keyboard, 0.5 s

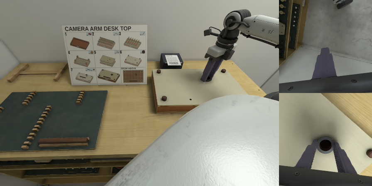R 346 391 491, 0 100 0, 86 0 51, 45. L -452 306 -129, 0 100 0, 41 0 -91, 0. Base. Head -42 46. Camera 466, 0 72 69, 100 0 0

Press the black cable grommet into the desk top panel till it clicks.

R> w1 z15
